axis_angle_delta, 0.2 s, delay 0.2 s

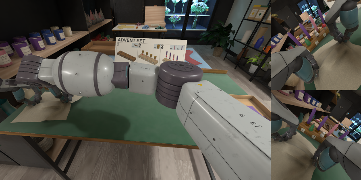R 696 388 43, 2 0 -100, 99 16 2, 0, tips 22 50 152, 30 68 154, 7 64 152. L 686 566 18, 0 0 -100, -98 19 0, 0, tips 23 -52 149, 30 -69 151, 6 -73 152. Base. Head 4 37. Camera 263 6 447, 80 6 -60, 7 -100 0

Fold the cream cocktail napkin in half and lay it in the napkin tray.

right position: 0.0 0.0 0.0; thumb: 0.2 2.2 -0.9; index: 0.0 -1.5 -0.6; middle: -0.1 -0.2 -0.1
left position: 0.2 0.0 -0.1; gripper: 0.6; thumb: -0.2 0.7 0.4; index: 0.0 -0.2 0.2; middle: 0.0 0.1 0.1
base: 0.0 0.0 0.0
head: 0.1 0.0
